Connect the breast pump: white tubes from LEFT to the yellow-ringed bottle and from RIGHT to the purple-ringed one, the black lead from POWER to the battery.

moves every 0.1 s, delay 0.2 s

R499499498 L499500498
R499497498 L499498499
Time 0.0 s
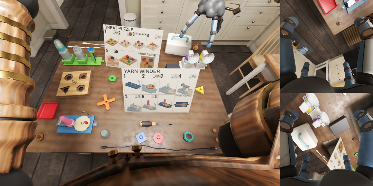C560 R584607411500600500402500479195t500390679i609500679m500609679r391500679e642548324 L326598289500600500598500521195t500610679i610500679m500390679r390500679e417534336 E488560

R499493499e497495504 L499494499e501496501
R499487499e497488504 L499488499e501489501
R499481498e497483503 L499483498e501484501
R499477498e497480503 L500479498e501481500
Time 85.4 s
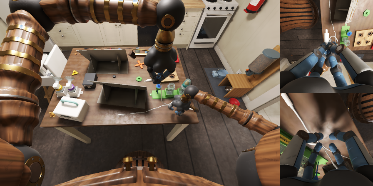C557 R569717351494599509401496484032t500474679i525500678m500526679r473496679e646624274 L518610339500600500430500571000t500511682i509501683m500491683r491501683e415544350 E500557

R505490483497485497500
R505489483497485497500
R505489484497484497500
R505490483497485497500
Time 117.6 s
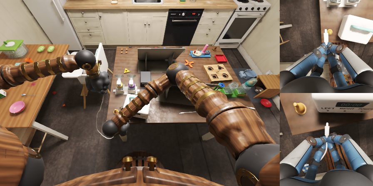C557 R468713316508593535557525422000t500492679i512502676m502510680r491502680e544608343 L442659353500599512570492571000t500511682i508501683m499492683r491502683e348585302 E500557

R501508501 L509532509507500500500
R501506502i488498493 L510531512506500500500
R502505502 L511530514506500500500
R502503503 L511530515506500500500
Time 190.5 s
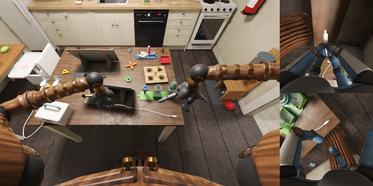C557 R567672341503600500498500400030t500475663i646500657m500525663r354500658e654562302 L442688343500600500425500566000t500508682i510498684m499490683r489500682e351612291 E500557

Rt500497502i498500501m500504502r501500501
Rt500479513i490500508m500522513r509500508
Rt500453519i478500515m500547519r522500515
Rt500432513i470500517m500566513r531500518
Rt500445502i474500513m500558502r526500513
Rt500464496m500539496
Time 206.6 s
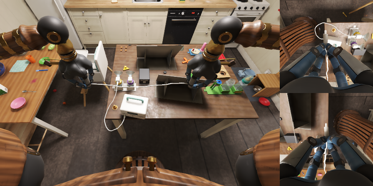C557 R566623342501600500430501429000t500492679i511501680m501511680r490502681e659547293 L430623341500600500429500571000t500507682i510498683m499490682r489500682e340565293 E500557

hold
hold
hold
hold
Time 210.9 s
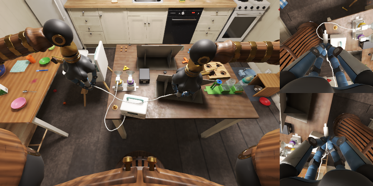C557 R550638335502600506449506414000t500493679i510501679m501511680r491502681e651553306 L433626341499600500452500588000t500507682i509498683m499490682r489500682e340566295 E500557

R466530484504485498500 L506505499500518500500
R466530485504486498500 L506506500500517500500
R467530485504486498500 L507506500500517500500
R467530486504485498500 L507505501501517500500
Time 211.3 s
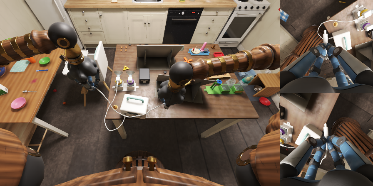C557 R535652329503599513470513405000t500493679i510501679m500511680r491502681e637562323 L435628341500600500478500597000t500507682i509498683m499490682r489500682e341568297 E500557

R467531487504485497500 L507505501501517500500
R466531487504485497500 L507506501500517500500
R466531488503485497500 L507506502500518499500e506508507
R467531488503486497500 L508506503500518499500e507509508
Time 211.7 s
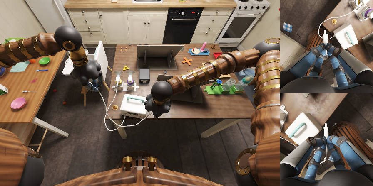C557 R520666324504598519493519402000t500493679i510501679m500511680r491502681e617573337 L438631342500600500504500600000t500507682i509498683m498490682r489500682e343569300 E500557

R467531488504486497500 L508506503501517500500
R467531489504486496500 L508506502501517500500
R467531490503486496500 L508506502500517500500
R467531489503485496500 L508506502500517500500
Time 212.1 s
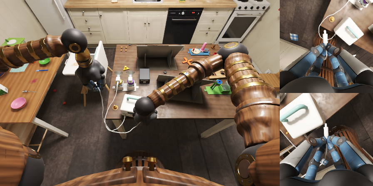C557 R505681319505597525516524404000t500493679i510501679m500511680r490502681e593583347 L441635344500600500531500595000t500507682i509497683m498490682r489500682e346572303 E500557

R468531489503485496500 L509506503501517500500
R469531490503486496500 L510507505501517500500
R470530491503487496500 L511509506501516500500
R476527493503489497500 L513512508502513500500
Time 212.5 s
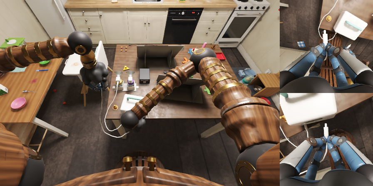C557 R490695315506595531539526412000t500493679i509501679m500511680r490502681e568592350 L445638346500600500555500583000t500507682i509497683m498490682r489500682e348573306 E500557

R482522494502492498500 L514515511503510500500
R490518496501495499500 L516519514504506500500
R496515497 L517522516505503500500e512517511
R499513498500499500500i464499472 L517525517506501500500
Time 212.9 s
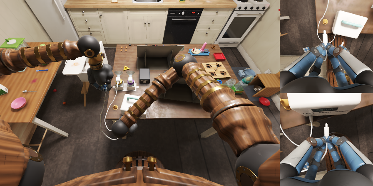C557 R481706313507594535552526419000t500493679i509501679m500511680r490502681e551599347 L449644350500600502569498572000t500507682i509497683m498490682r489500682e353575311 E500557

R500511499 L518526517507500500500
R501511499 L517526517508500500500
R502511499 L517526517508500499500
R501511499 L517525517507500499500
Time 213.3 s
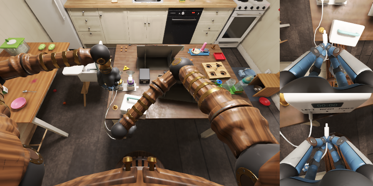C557 R479713313507593535554526420000t500493679i509501679m500511680r490502681e547602346 L457656359500599511571492570000t500507682i509497683m498490682r489500682e359582317 E500557

R501510500t500521486i470499479m500468478r533498476 L518526517507500500500
R501508501t500515491i478499486m500476485r525498484 L518526517507499500500
R502506502t500513493i482499489m500480488r522498487 L519526516507499499500
R502505503 L518526516507500500500
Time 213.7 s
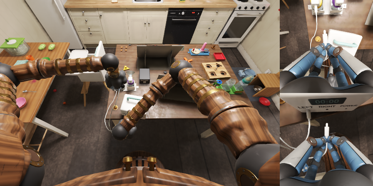C557 R479718313507593535554526420000t500493679i510501679m500511680r490502681e547605345 L464668368500598521571486568000t500507682i509497683m498490682r489500682e365588321 E500557

R502504503r522498486 L518526516507500500500
R502503503t500514492i481499488m500479487 L518526517507500499500
R502503503t500514491i480499487m500478486r523498485 L517526517506500499500
R501502502t500515491i479498487m500477486r524498485 L513522516505499500500
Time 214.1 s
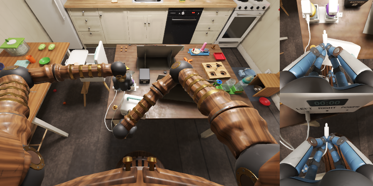C557 R479720315507593535554526420000t500492680i510502680m500511680r490502681e548606344 L472681376500595530571479567000t500507682i509497683m498490682r489500682e373596325 E500557

R501501501i478498486r525498484 L509518513504499500500
R501500500t500516491m500476485 L506512510
R501500500t500516490i477499485m500475484r526498483 L503507507
Rt500517490i476499485r527498483 L501503503
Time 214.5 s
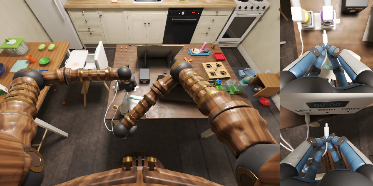C557 R479721316507593535554526420000t500492680i510501680m500511680r490502681e548606344 L477690383499594535571476566000t500507682i509497683m498490682r489500682e380602327 E500557

Rt500517489i476499484m500474483r528498482
Rt500519488i474499482m500472481r530498480
Rt500520487i472499480m500470479r532498478
Ri471499480
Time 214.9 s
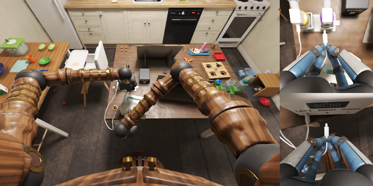C557 R479721316507593535554526420000t500493679i510501680m500511680r490502681e548606344 L477692385500593536571475566000t500507682i509497683m498490682r489500682e381603328 E500557

Rm500469479r533498477
R502499499t500522485i469499478m500467477r535498475 L502499499
Rt500524484i467499476m500465475r537498473 L503499499
R502499499i466499475m500464474r537498472 L503499499
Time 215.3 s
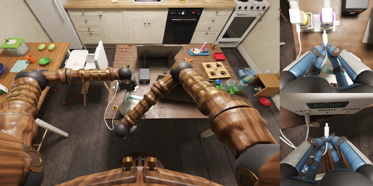C557 R479721316507593535554526420000t500493679i510501679m500511680r490502681e548606344 L477692385500593536571475566000t500507682i509497683m498490682r489500682e381603328 E500557

Rt500525482i465499473m500463472r539498470
hold
hold
Rt500526482i464499472m500461471r540498469
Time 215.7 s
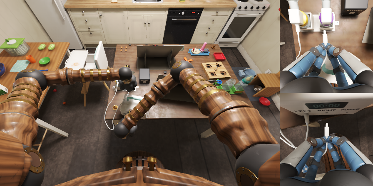C557 R480721316507593535554526420000t500493679i510501679m500511680r490502681e549606344 L477692385500593536571475566000t500507682i509497683m498490682r489500682e381603328 E500557

hold
hold
hold
hold
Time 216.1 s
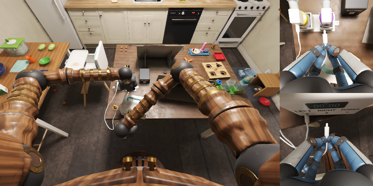C557 R480721316507593535554526420000t500493679i510501679m500511680r490502681e549606344 L477692385500593536571475566000t500507682i509497683m498490682r489500682e381603328 E500557

L502502500498501501500
L502506502495502501500
R501500499 L502511504492503501500
L502515505491503501500
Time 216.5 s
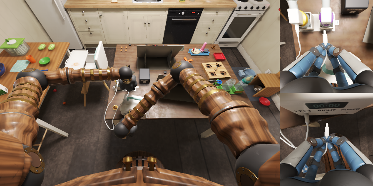C557 R480721316507593535554526420000t500493679i510501679m500511680r490502681e549606345 L478693386499594533572477566000t500507682i509497683m498490682r489500682e382603329 E500557

L502517504493503501500
L502516502495502500500
L501511501
L500506500
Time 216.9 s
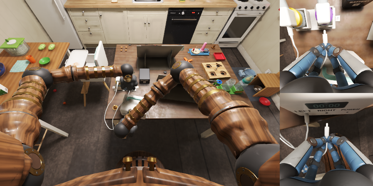C557 R480721316507593535554526420000t500493679i510501679m500511680r490502681e549606344 L478700387499598522575486565000t500507682i509497683m498490682r489500682e386603331 E500557

hold
L501500499
hold
hold
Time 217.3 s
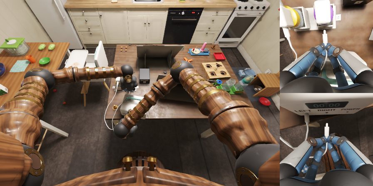C557 R480721316507593535554526420000t500493679i510501679m500511680r490502681e549606344 L478703388500598521575486565000t500507682i509497683m498490682r489500682e387605331 E500557

L501499500
L501499501
L501499503
L501499504
L501499503
L501499503
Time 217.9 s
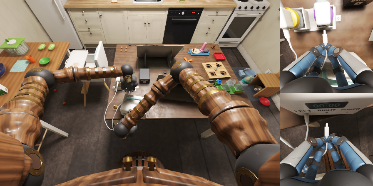C557 R480721316507593535554526420000t500493679i510501679m500511680r490502681e549606344 L478703389500598521575486565000t500507682i509497683m498490682r489500682e388605331 E500557

L501499503
L501499503
L501499504
L501499504
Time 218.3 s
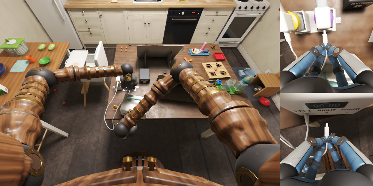C557 R480721316507593535554526420000t500493679i510501679m500511680r490502681e549606344 L478703391500598521575486565000t500507682i509497683m498490682r489500682e389604332 E500557

L501499503
L500499503
L500499504
Lm502543467
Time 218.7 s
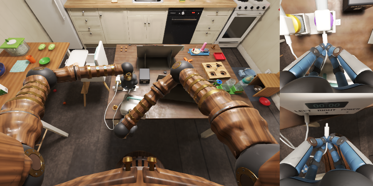C557 R480721316507593535554526420000t500493679i510501679m500511680r490502681e549606344 L478703393500598521575486565000t500507682i509497683m498490682r489500682e389604332 E500557

hold
hold
L501499503
L500499505
L500498506
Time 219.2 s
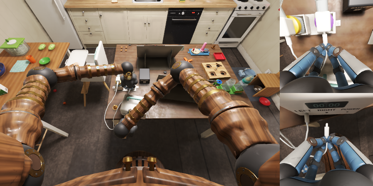C557 R480721316507593535554526420000t500493679i510501679m500511680r490502681e549606345 L478703394500598521575486565000t500507682i509497683m498490682r489500682e390604333 E500557

L500498506
L500498506
L500498507
L500498507
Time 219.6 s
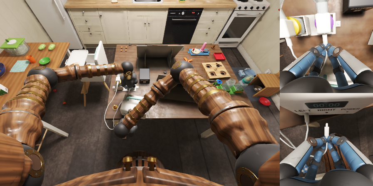C557 R480721316507593535554526420000t500493679i510501679m500511680r490502681e549606345 L478703395500598520575487565000t500507682i509497683m498490682r489499682e390604333 E500557

L500498508
L500498508
hold
L500498508
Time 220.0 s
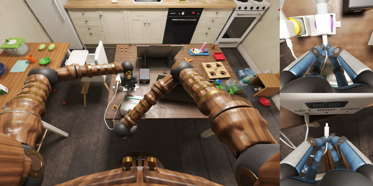C557 R480721317507593535554526420000t500493679i510501679m500511680r490502681e549606345 L478703396500598520575487565000t500506681i509496683m498490683r489499682e391604334 E500557

hold
L500498506
hold
hold
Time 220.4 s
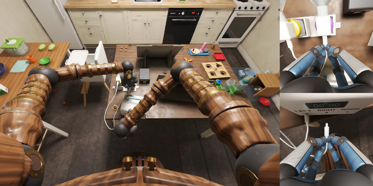C557 R480721317507593535554526420000t500493679i510501679m500511680r490502681e549606345 L478703396500598520575487565000t500506681i509496683m498490683r489499682e391604334 E500557

hold
L500499504
L500499502
L500499501
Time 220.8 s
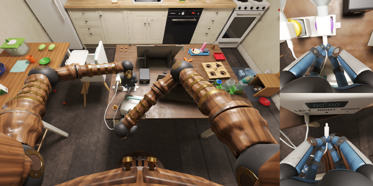C557 R480721317507593535554526420000t500493679i510501679m500511680r490502681e549606345 L478703397500598520575487565000t500506681i509496683m498490683r489499682e391604334 E500557

hold
hold
L501499498
L501499494
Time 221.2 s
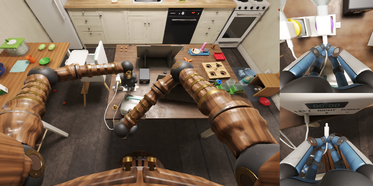C557 R480721316507593535554526420000t500493679i510501679m500511680r490502681e549606345 L478703396500598521575486565000t500506681i509496683m498490683r489499682e390604333 E500557

L501499493
L501499494
hold
hold
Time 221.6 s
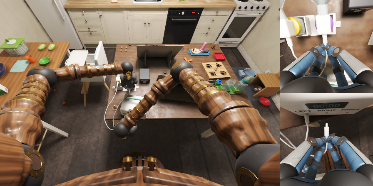C557 R480721316507593535554526420000t500493679i510501679m500511680r490502681e549606344 L478703394500598521575486565000t500507682i509497683m498490682r489499682e390604332 E500557

hold
hold
hold
hold
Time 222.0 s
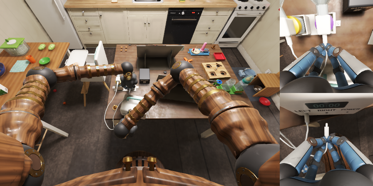C557 R480721316507593535554526420000t500493679i510501679m500511680r490502681e549606344 L478703393500598521575486565000t500507682i509497683m498490682r489499682e389604332 E500557

Lm502543468
Lt500478485i467503476m502533476r532501476
Lt500498494i491503490m502509490r510501490
L501499498t500511496i511503496m502487498r492500496
Lt500517500i517503499m502487497r489500498
Lt500516500i515501498
Lt500507500i509501499m500494500
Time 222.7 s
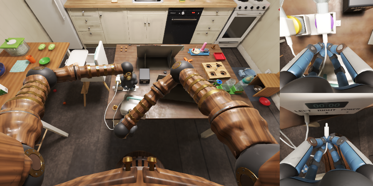C557 R480721316507593535554526420000t500493679i510501679m500511680r490502681e549606344 L478703393500598521575486565002t500510679i511499680m499488679r487500679e389604332 E500557

Lt500500499i501500500m500498501
hold
hold
Li498500500
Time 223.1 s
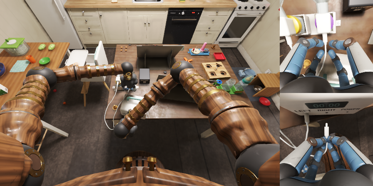C557 R480721316507593535554526420000t500493679i510501679m500511680r490502681e549606344 L478703393500598521575486565027t500524679i524500679m500477679r477500679e389604332 E500557

L501498497
L501498496
L500496496
L501494495
L501489494
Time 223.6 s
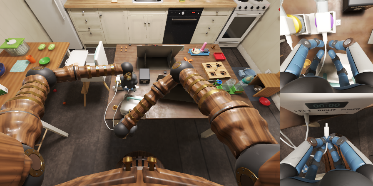C557 R480721316507593535554526420000t500493679i510501679m500511680r490502681e549606344 L478702393500598521575486565026t500523679i523500679m500477679r477500679e389604332 E500557

L501485493
L500488494499502501500
L499494495498504502500
L497496496497507503500
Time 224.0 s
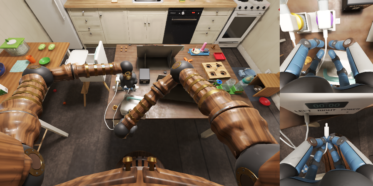C557 R480721316507593535554526420000t500493679i510501679m500511680r490502681e549606344 L478698390500598521575486565026t500523679i523500679m500477679r477500679e387602332 E500557

L495495494497510505500
L493493492496513506500
L492492490494515506500
L491492489493516506500
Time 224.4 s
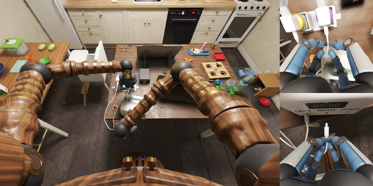C557 R480721316507593535554526420000t500493679i510501679m500511680r490502681e549606344 L475696388497598517583493555026t500523679i523500679m500477679r477500679e387598334 E500557

L491493489493517506500
L490494488493516505500
L490494487493516505500
L490495486493516505500
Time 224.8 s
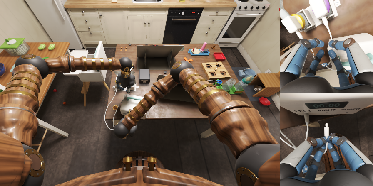C557 R480721316507593535554526420000t500493679i510501679m500511680r490502681e549606344 L471693384491599509595505532026t500523679i523500679m500477679r477500679e387591336 E500557

L492497485493516505500
L495503484493514504500
L498508485493512503500
L499511489495509502500e507508502
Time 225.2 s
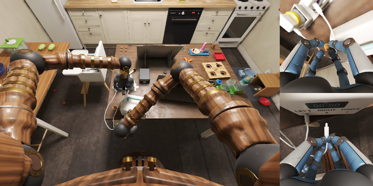C557 R480721316507593535554526420000t500493679i510501679m500511680r490502681e549606344 L466692377486599502599514507026t500523679i523500679m500477679r477500679e387585337 E500557

L501513492497505502500e506509501
L501511495499503501500e506508501
L501507497e504506500
L501503498
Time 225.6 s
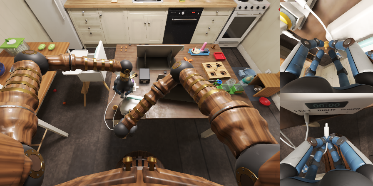C557 R480721316507593535554526420000t500493679i510501679m500511680r490502681e549606344 L466697373483598497598517494026t500523679i523500679m500477679r477500679e389587338 E500557

hold
hold
L501500499
L501503499
L501505499
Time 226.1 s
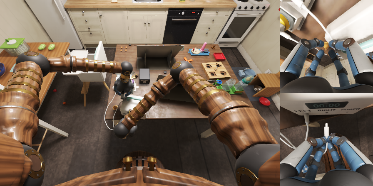C557 R480722316507593535554526420000t500493679i510501679m500511680r490502681e549606344 L466699373483598497598517493026t500523679i523500679m500477679r477500679e389589338 E500557

L500506499
L500507499t500501501
Lt500502502
L498506500
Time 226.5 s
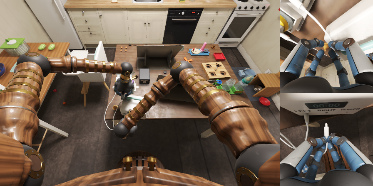C557 R480722316507593535554526420000t500493679i510501679m500511680r490502681e548606345 L466700373483599497598516493024t500521677i523500679m500477679r477500679e389590338 E500557

Lt500505504
Lt500506504
Rm500462470 Lt500507504
L497506499500499502500t500508504
hold
Lt500508505
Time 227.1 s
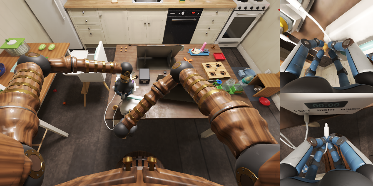C557 R480722316506593535554526420000t500493679i510501679m500511680r490502681e548606345 L466700373484599497599515493022t500519677i523500679m500477679r477500679e389590338 E500557

R501500500 Lt500509505
R501501502499500500500 L497507499
R502503505497499500500 Lt500510505
R503505508496498501500 Lt500510505
